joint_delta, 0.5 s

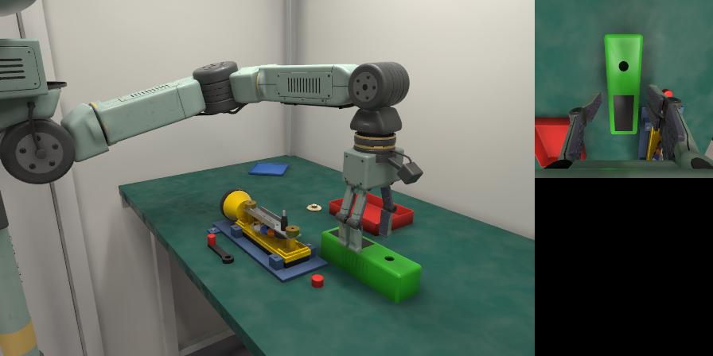R joints 13 103 89 84 77 92 10, 545 -477 74, 0 0 -100, -95 31 0, 70. Torso joints 601. Base. Camera -29 -739 376, 73 61 -31, 64 -77 -2

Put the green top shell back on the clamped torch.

R498478521513521474491476 B500500500
